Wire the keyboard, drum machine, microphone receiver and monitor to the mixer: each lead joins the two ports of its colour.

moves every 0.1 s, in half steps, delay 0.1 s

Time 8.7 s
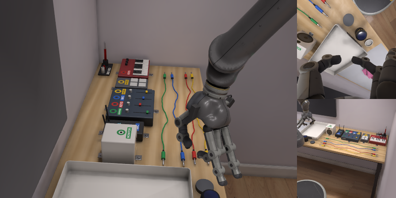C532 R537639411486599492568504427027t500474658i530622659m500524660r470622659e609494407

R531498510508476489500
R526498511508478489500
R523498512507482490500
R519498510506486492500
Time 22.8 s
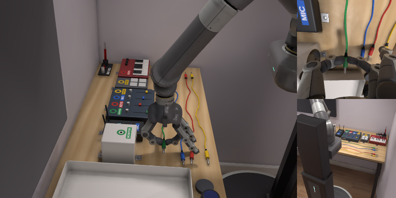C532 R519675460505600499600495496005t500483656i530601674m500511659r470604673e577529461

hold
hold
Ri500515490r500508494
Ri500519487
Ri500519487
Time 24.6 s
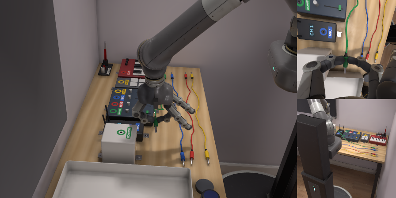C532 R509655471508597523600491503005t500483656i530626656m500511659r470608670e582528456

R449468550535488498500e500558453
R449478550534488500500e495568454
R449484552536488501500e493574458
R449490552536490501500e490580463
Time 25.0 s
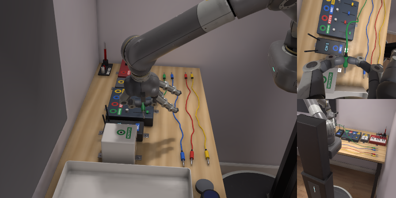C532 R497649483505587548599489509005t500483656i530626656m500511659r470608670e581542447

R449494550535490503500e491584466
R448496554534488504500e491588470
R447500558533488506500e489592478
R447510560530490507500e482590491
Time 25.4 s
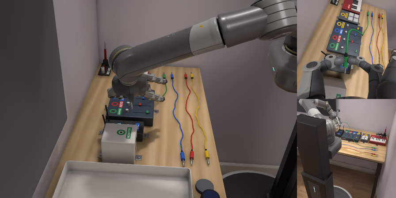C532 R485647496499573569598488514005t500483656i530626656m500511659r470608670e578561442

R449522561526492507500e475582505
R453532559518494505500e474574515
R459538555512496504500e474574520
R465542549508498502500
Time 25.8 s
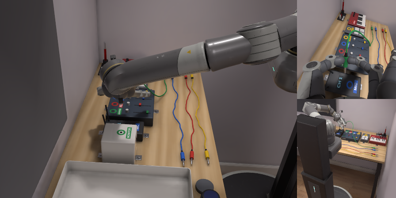C532 R474653509494562579598489516005t500483656i530626656m500511659r470608670e572578445

R467542546505498503500
R473534538504496502500
R481524526
R491512513501498503500
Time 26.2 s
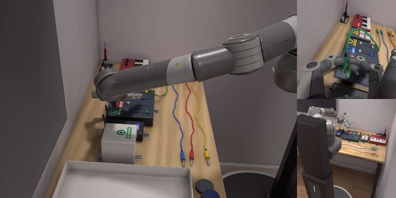C532 R468660517493559580598489517005t500483656i530626656m500511659r470608670e566586452

R496506507
hold
hold
hold
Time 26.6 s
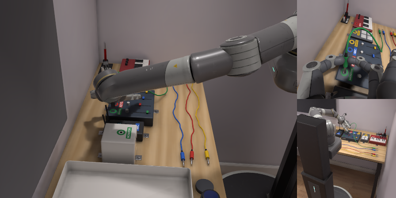C532 R468661517492559581598490517005t500483656i530626656m500511659r470608670e566587452

hold
hold
hold
R503514504
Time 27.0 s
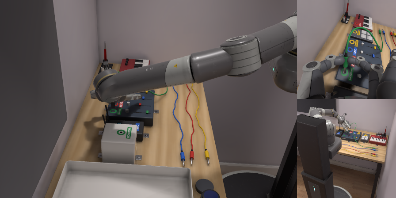C532 R468661517492559581598490517005t500483656i530626656m500511659r470608670e566587452

R501528507501500498500
R500528509
R499520506
R501514503
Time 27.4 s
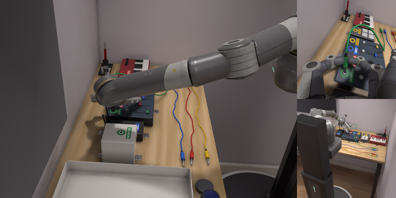C532 R468667519492558581598489517005t500483656i530626656m500511659r470608670e565591454

R500512500
R500510500
R500508500
R502504496
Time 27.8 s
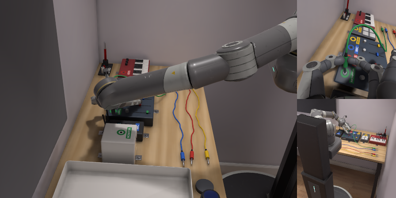C532 R468669519492558581598489517005t500483656i530626656m500511659r470608670e565592454

R502500492498500499500
R501498485494500499500
R503496481489500499500
R503494477480502499500
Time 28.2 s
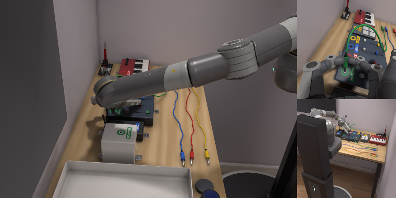C532 R468668517493562578598489517005t500483657i530626656m500511659r470608670e565589454

R504496475471502498500
R507496474466502500500
R509498475465502502500
R508502477465502502500
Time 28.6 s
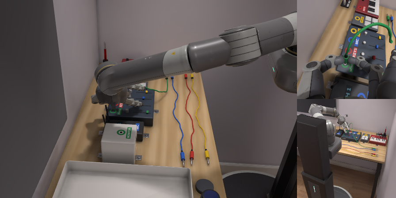C532 R470667512494578563598494518006t500482658i530626656m500512661r470608670e565577454

R507504483465502502500
R505506491468502501500
R504508497470502500500
R500512500482500500500
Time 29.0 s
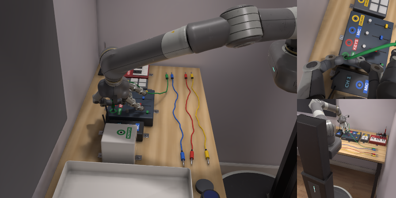C532 R471668509493590543598499517006t500482658i530626656m500512660r470608670e563565458

R500514500
hold
R501506498
hold
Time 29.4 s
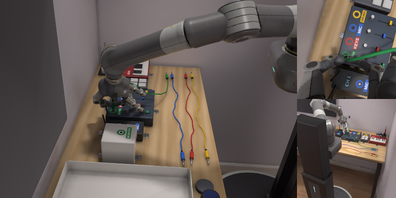C532 R471670509493591540598499518006t500482658i530626656m500512661r470608670e562565459

hold
hold
R499502497t500516490m500474482
R499500497498500499500t500506497m500490495r500502499
R500500500493502496500t500499500m500501500r500501500
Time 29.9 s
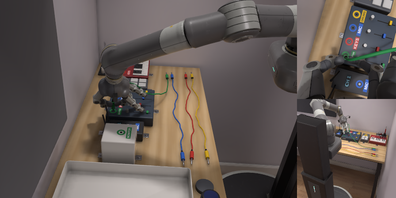C532 R471670509493591540598499518006t500482658i530626656m500512661r470608670e562565460

R499500502486502492500t500498500m500502500
R498500508482504488500t500496500m500504500
R497498510481504485500t500495500m500505500
R497496510482502486500t500493500i500499501m500509500r500509494
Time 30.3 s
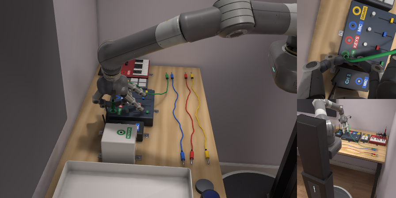C532 R471670510501595530599494516011t500480658i530626656m500514661r470607671e557563469

R498494508485502490500t500496500r500507495
Rt500498500r500513490
hold
Rr500509493
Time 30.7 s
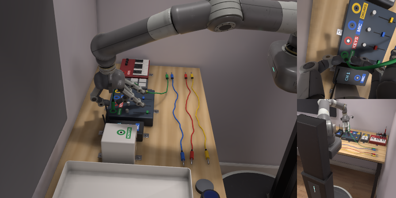C532 R470669511507597522598489515023t500475658i530625656m500522661r470617664e554563475

Rm500500499r500505495
Rt500506500m500495499r500504496
hold
Rm500495500
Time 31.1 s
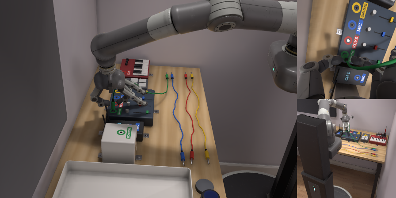C532 R470669511507597522598489515017t500479658i530625657m500519660r470620661e554563475

Rt500503500m500495500
Rt500503500m500495500
Rt500498500m500495500
Rt500503498i500498502m500493497r500504497
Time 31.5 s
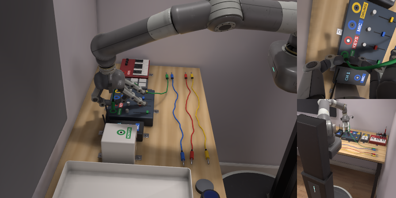C532 R470669511507597522598489515011t500481658i530625657m500515660r470620661e554563475

Rt500513493i500493506m500480488r500501499
Rt500521487i500493506m500470477r500497503
Rt500523486i500492506m500467475r500492506
R502500501i500492506r500492506
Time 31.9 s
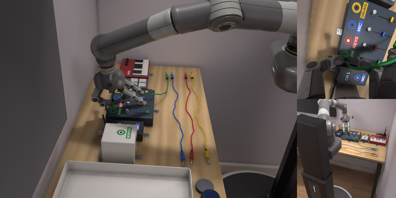C532 R470669511507597522598490515007t500482657i530619662m500512659r470619662e554563475

R504504500i500492506r500492506
R507510499t500523485i500492505m500467475r500492505
R507516499i500492505r500492505
R509520500499500497500i500492505r500492505
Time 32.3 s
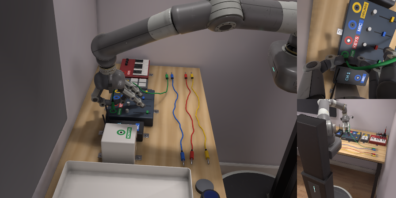C532 R470669510506597522598491515007t500482657i530609669m500513659r470609669e554563475

R509524500499500493500i500492505r500492505
R511528501501502489500i500492504r500493504
R512532502502502483500
R517534502503504481500
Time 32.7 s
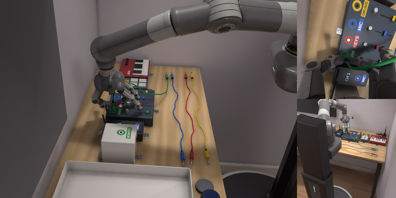C532 R470672510509597523598487514007t500482657i530599675m500513659r470600675e552567477

R519534503501502485500i500496501
R520534504
hold
R519532503
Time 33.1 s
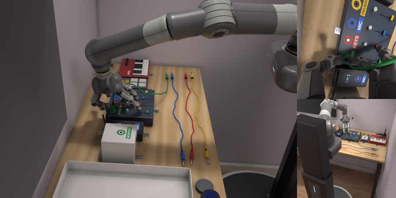C532 R470673510514596523597482514008t500481656i530594676m500513659r470599675e551570480

R517522502500500496500
R514514503499500497500
R512512502
hold
